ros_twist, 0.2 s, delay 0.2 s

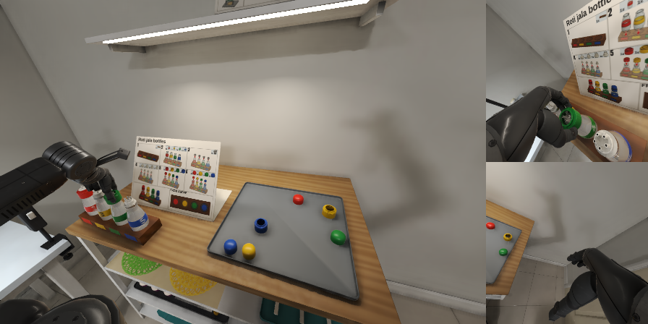R 446 -157 408, 0 0 -100, 100 0 0, 96, tips 15 -12 123, 21 106 124, 4 106 125, -13 107 122, -28 104 102. L 182 718 159, 2 7 -100, -27 -96 -7, 37, tips 15 -21 124, 24 -73 125, 7 -74 125, -10 -43 56, -22 -41 51. Base. Camera 120 61 512, 65 58 -49, 63 -77 -7

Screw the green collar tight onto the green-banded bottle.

right_twist: {linear: {x: 0.000, y: 0.000, z: 0.000}, angular: {x: 0.00, y: 0.00, z: 0.00}}
right_gripper: {position: 0.096}
right_thumb: {thumb_x: 0.000, thumb_y: 0.000, thumb_z: 0.000}
right_index: {index_x: 0.000, index_y: 0.000, index_z: 0.000}
right_middle: {middle_x: 0.000, middle_y: 0.000, middle_z: 0.000}
right_ring: {ring_x: 0.000, ring_y: 0.000, ring_z: 0.000}
right_little: {little_x: 0.000, little_y: 0.000, little_z: 0.000}
left_twist: {linear: {x: 0.008, y: 0.025, z: -0.002}, angular: {x: -0.11, y: 0.00, z: 0.00}}
left_gripper: {position: 0.023}
left_thumb: {thumb_x: 0.000, thumb_y: 0.000, thumb_z: 0.000}
left_index: {index_x: 0.000, index_y: 0.000, index_z: 0.000}
left_middle: {middle_x: 0.000, middle_y: 0.000, middle_z: 0.000}
left_ring: {ring_x: 0.000, ring_y: 0.000, ring_z: 0.000}
left_little: {little_x: 0.000, little_y: 0.000, little_z: 0.000}
cmd_vel: {linear: {x: 0.000, y: 0.000}, angular: {z: 0.00}}
